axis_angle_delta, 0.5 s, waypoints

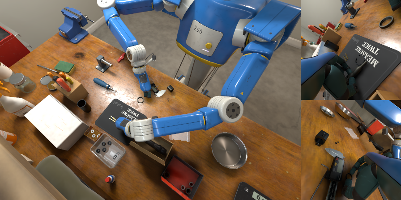R 454 -91 -3, 0 1 -100, 59 81 0, 8, tips 18 30 107, 18 62 108, 6 44 69. L 681 -33 2, 17 2 -98, -8 100 0, 1, tips 18 -35 106, 19 -56 107, 7 -45 63. Base. Camera 738 168 688, -34 -28 -90, -63 78 0

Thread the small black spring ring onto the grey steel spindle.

right position: 0.0 -0.1 4.9; rotation: 0.27 -0.96 0.02 0.1; gripper: 0.5; thumb: -0.1 0.1 -0.1; index: 0.0 -0.3 -0.1; middle: 0.0 0.0 0.1
left position: -0.9 -0.9 7.0; rotation: -0.58 0.61 0.55 7.0; gripper: 0.0; thumb: 0.0 -0.2 -0.1; index: 0.0 0.4 -0.2; middle: 0.0 0.0 0.1
base: 0.0 0.0 0.0
